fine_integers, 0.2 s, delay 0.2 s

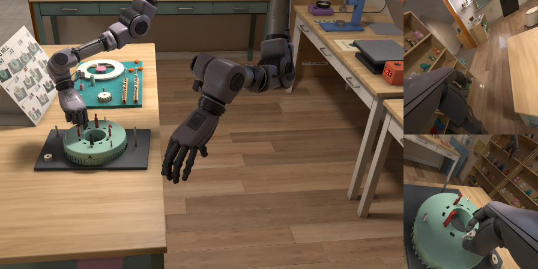R 516 -229 92, 2 5 -100, 13 99 5, 7, tips 15 31 124, 22 62 126, 5 43 73, -11 40 65, -27 37 59. L 592 424 327, 0 0 -100, -100 0 0, 96, tips 15 12 123, 26 -105 124, 5 -106 125, -16 -106 122, -40 -102 103. Base. Camera 1149 1031 947, -59 -59 -55, -72 69 3
51629,-22898,9238,2001,31194,724,675,1493,3082,12438,2177,6194,12569,500,4321,7348,-1132,4003,6497,-2697,3721,5900,59238,42446,32703,-22214,22214,4,9600,1504,1198,12309,2592,-10543,12444,500,-10619,12530,-1612,-10633,12168,-3972,-10202,10319,0,0,0

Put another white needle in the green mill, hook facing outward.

49852,-24272,14364,1596,31214,708,689,1553,3040,12441,2224,6244,12578,500,4326,7403,-1132,4003,6597,-2724,3717,5941,59236,42444,32705,-22213,22214,4,9600,1500,1194,12310,2592,-10540,12445,500,-10616,12531,-1611,-10633,12168,-3972,-10201,10319,-3,23,3
